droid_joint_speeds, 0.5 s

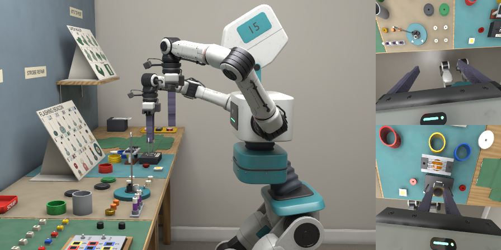R joints 107 38 -90 90 -76 100 -118, 487 -191 103, 0 0 -100, -15 -99 0, 33. L joints 147 36 -117 95 -46 98 -129, 397 193 242, 0 0 -100, 0 -100 0, 128. Torso joints 207. Base. Camera 414 1798 476, -5 -99 -15, -100 5 0

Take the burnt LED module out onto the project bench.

[0.11, -0.41, 0.03, -0.35, 0.10, 0.07, 0.08, 1.00, 0.00, 0.00, 0.00, 0.01, 0.00, -0.01, 0.00, 0.00, 0.003, 0.000, 0.000, 0.000]
